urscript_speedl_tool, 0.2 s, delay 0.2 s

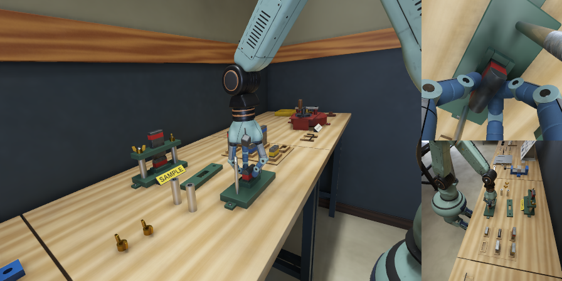R 83 257 542, 2 100 -2, -80 3 60, 11, tips 0 -20 146, 5 9 141, -6 9 141. Base. Camera 1160, -2 28 96, 100 9 0

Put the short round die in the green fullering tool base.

speedl(in_tool([-0.001, 0.000, 0.005, 0.00, 0.00, 0.00]), a=5)
rq_move(255)
set_thumb([0.000, -0.030, 0.020])
set_index([0.015, 0.020, 0.020])
set_middle([-0.015, 0.020, 0.020])
set_base([0.000, 0.000, 0.00])
